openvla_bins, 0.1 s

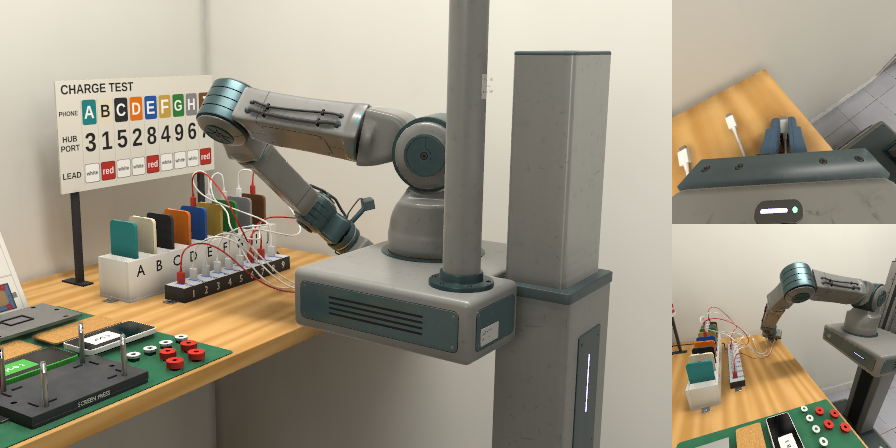R 109 109 1916, 68 60 43, 41 18 -89, 11. Base. Camera 503, 0 -98 -20

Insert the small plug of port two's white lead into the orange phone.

128 124 127 127 128 127 1 128 128 128
